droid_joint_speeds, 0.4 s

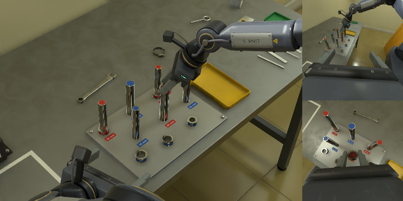R joints 32 56 42 75 133 -41 -23, 658 -217 135, 40 32 -86, 63 -78 0, 34. L joints 12 11 -7 121 60 61 49, 410 135 297, 29 -87 -40, -95 -32 1, 110. Torso joints 542. Camera -96 505 1100, 53 -47 -70, -65 -76 2

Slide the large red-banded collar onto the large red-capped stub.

[0.03, 0.13, -0.06, 0.02, -0.08, 0.16, 0.00, 0.78, 0.00, 0.00, 0.00, 0.00, 0.00, 0.00, 0.00, 0.00, 0.000]
